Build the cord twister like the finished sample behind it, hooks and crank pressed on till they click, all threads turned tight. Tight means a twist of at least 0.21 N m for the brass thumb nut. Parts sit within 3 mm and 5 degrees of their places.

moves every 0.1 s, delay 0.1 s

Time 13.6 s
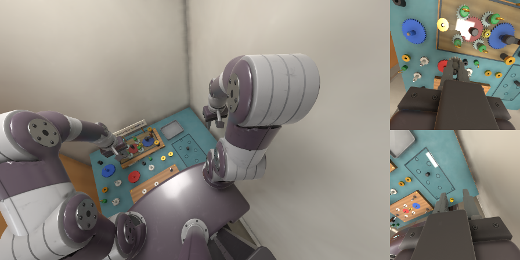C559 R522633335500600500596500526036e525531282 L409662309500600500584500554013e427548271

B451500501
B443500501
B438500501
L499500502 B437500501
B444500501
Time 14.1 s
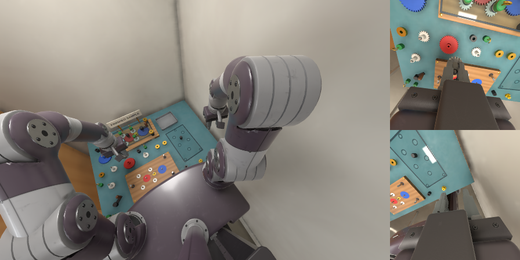C558 R522633335500600500596500526036e525531282 L409662309499600500584500554013e427548272

B453500501
B463500501
B478500501
hold
hold
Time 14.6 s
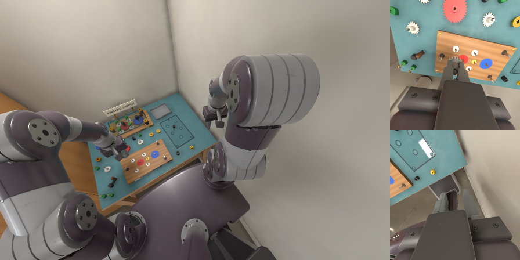C558 R521633336500600501596500526036e524531284 L409661310499600501584500554013e426548274

hold
hold
hold
hold
hold
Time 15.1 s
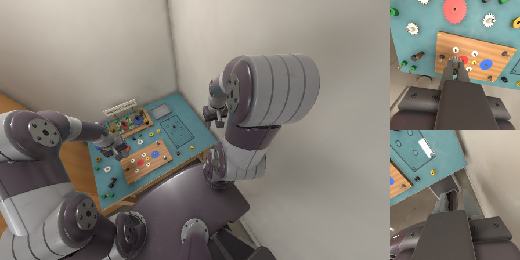C558 R521633335500600500596500526036e525531282 L409662309500600500584500554013e427548272

hold
L500509500
L501520500
L501528501
L500529501
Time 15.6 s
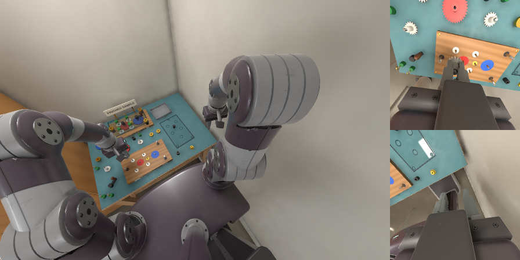C558 R521633335500600500596500526036e525531283 L409666309500600500584500554013e426550275

L500525501
L501518500
L501509500
hold
hold
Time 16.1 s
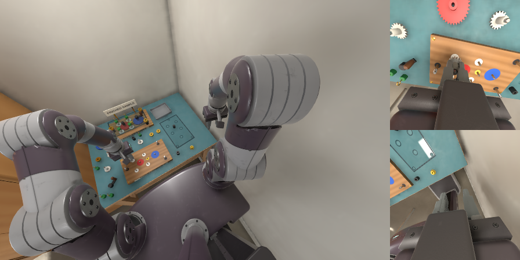C558 R521633335500600500596500526036e525531282 L409677310500600500584500554013e423558281

hold
L500501499500501500500
L499503499500502500500
L499506499500502500500
L500508499
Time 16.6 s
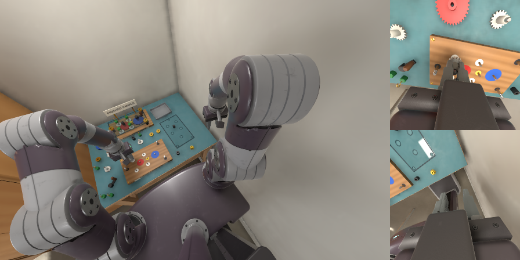C558 R521633335500600500596500526036e525531283 L409678310500600500585500553013e423558281

L501509499
L500509499
L500507499
L500505499
hold
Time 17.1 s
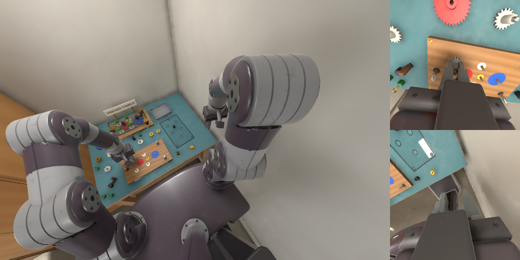C558 R521633335500600500596500526036e525531282 L409683310500600500585500552013e422562284

hold
hold
L501499499500500500521
hold
hold
hold
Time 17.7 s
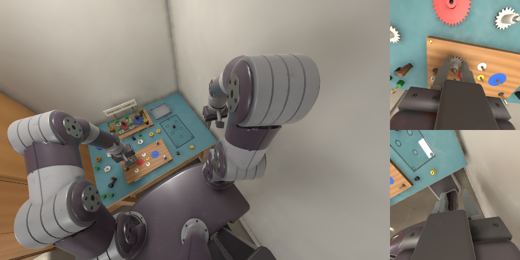C558 R521633335500600500596500526036e525531283 L409683310500600500585500552033e422562284

L500497499
L500494499
L499489500
L498483501
L494482506
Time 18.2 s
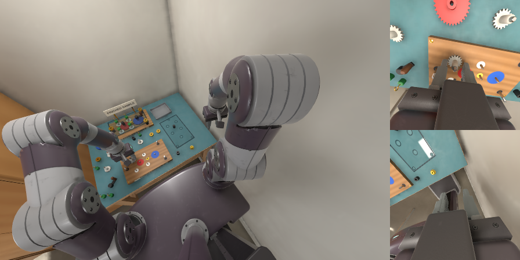C558 R521633335500600500596500526036e525531283 L409680310500600500585500552034e422561283

L487485513
L479493520
L473500527500499500500
L470504530
L471505529
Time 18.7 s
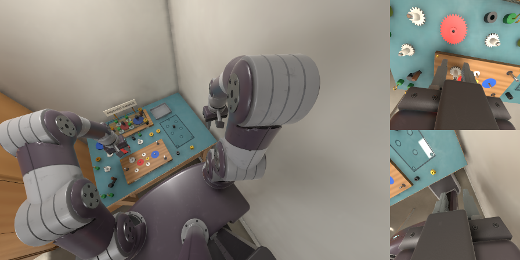C558 R521633335500600500596500526036e525531283 L400676320500600500585500553034e419561283

L476504524
L482503517
L489501510
hold
hold
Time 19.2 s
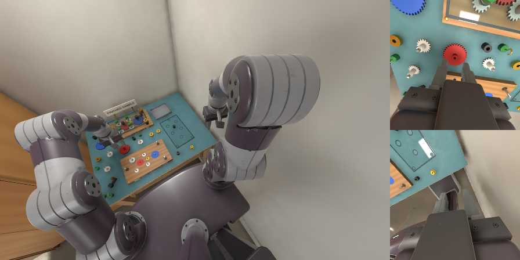C558 R521633335500600500596500526036e525531282 L390678330500600500585500553034e413569289

hold
L500513499
L500525499
L500528499
L500522499
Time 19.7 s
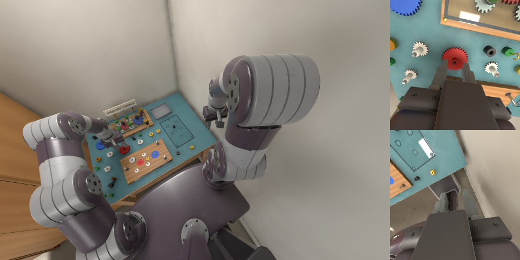C558 R521633335500600500596500526036e525531282 L390684330500600500585501553034e412573290

L500512499
hold
hold
hold
L500499499500500500466
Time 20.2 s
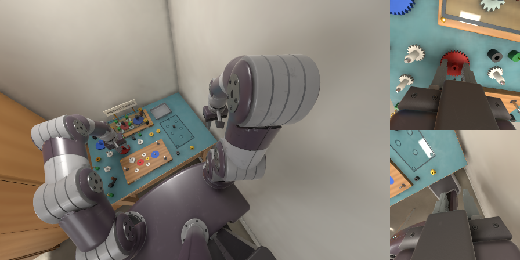C558 R521633335500600500596500526036e525531282 L390689329500600500585500553034e411577292

hold
hold
hold
L501498500
L501487500
L501475499
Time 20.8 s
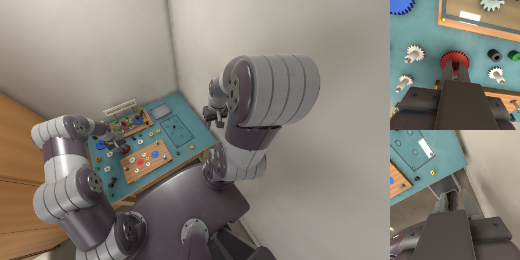C558 R521633335500600500596500526036e525531282 L390688329500600500585501553014e411577292

L505467495
L511465491
L520470485
L529478479
L537486473
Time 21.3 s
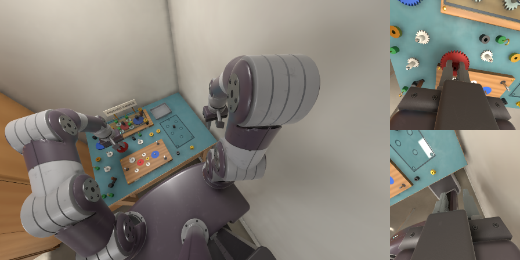C558 R521633335500600500596500526036e525531282 L395673325499600500585501553014e416564286

L541491470500501499500
L542496469
L540500470
L533507475
L525513481
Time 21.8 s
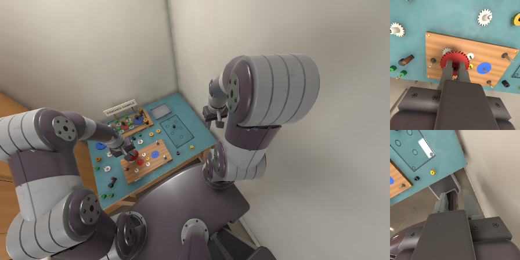C558 R521633335500600500596500526036e525531283 L415671311499600501585500552014e427554278

L514517489
L506516495
L502510498
hold
L500500499
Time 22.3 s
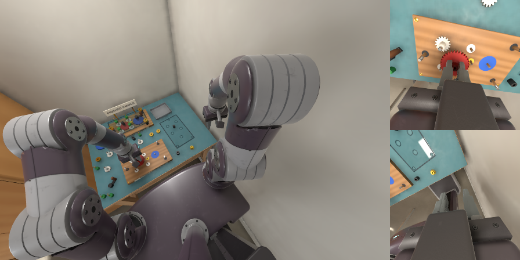C558 R521633335500600500596500526036e525531282 L421678307500600500585500552014e430556280

hold
L500500499
L500501499500501500500
L500503499
L500506499
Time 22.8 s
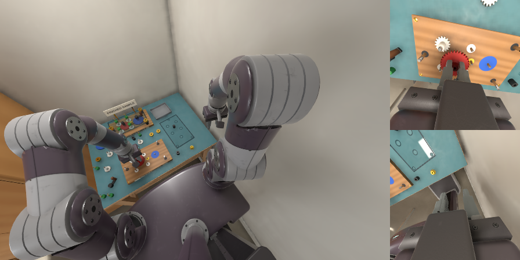C558 R521633335500600500596500526036e525531283 L421678308500600500586500551014e429557281

L500509499
L500510499
L500509499
L500507499
L500505499
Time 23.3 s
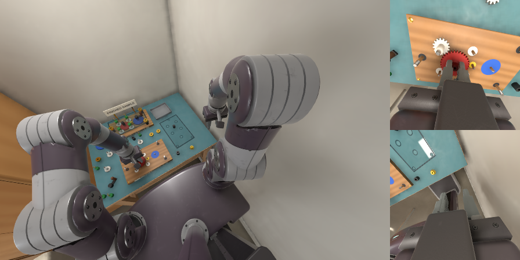C558 R521633335500600500596500526036e525531282 L421683307500600500586500551014e429560283

hold
hold
hold
L500500499500500500520
hold
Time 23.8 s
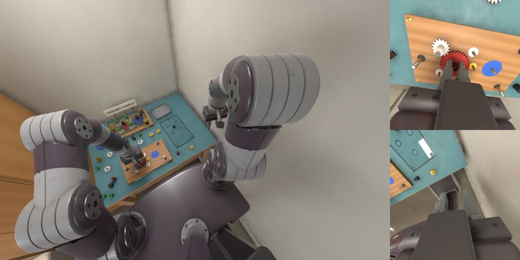C558 R521633335500600500596500526036e525531283 L421684307500600500586500551017e428561284

L500499499
hold
L500497499
L500494499
L499487500
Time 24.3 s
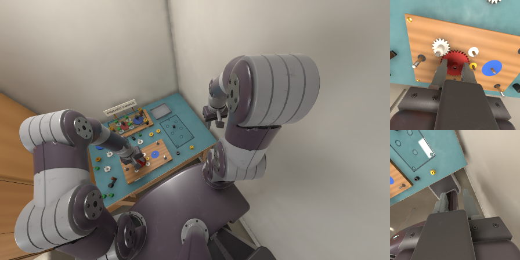C558 R521633335500600500596500526036e525531283 L421683307500600500586500551034e428561284

L497479501
L490475502
L481479504
L469487508
L457494512
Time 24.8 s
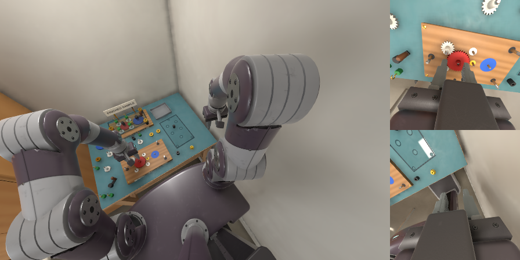C558 R521633335500600500596500526036e524531283 L415674309500600501586500551034e427555279

L450499513
L448502513500499501500
L448504513500499501500
L448506513
L450506513
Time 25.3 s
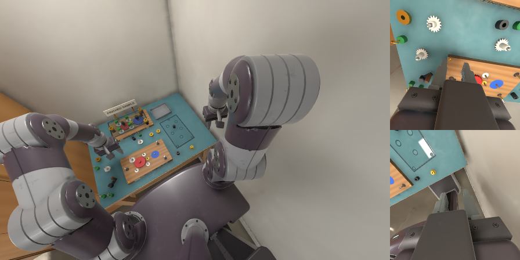C558 R521633335500600500596500526036e525531282 L390674316501600500585499552034e414560280

L454506512500499501500
L463506510
L475507506
L486505503
hold
